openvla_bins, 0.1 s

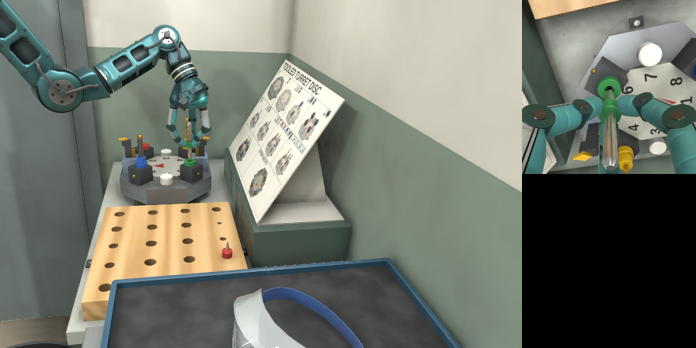R -180 -84 1039, -7 91 42, -87 -26 42, 15, tips 0 -15 152, 15 8 152, -13 8 152. Base. Camera 1387, 6 -91 -42

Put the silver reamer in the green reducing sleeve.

128 129 129 128 128 128 0 128 128 128 128 128 128 128 128 128 128 128 128
